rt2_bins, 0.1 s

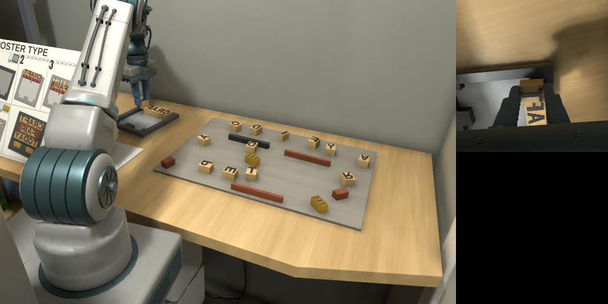R 666 219 50, 0 -1 -100, 96 -27 0, 29. Base. Camera -306 -354 503, 83 24 -51, 28 -96 2

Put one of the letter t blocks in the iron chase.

0 128 127 127 128 128 128 196 128 128 128
